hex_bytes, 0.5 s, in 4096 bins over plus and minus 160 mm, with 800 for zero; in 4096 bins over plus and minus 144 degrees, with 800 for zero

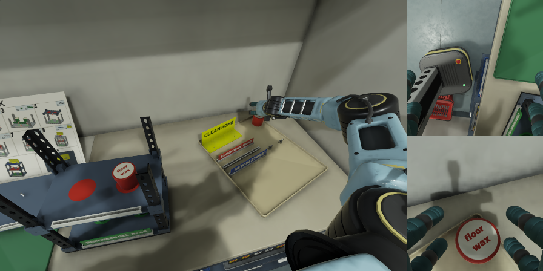R 268 530 723, 3 62 78, 100 1 -4, 60, tips 19 -38 131, 19 38 131, -19 38 131, -19 -38 131. L -490 381 -59, 8 100 3, -38 0 93, 112, tips 19 67 131, 19 -66 131, -19 -66 131, -19 66 131. Base. Head -32 44. Camera 1486, 0 70 72, 100 0 0

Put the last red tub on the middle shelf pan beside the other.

61681399C7F78077FF770800800800800800800800800800800800800800800800800800800000800800800800800800800800800800800800800800800800800
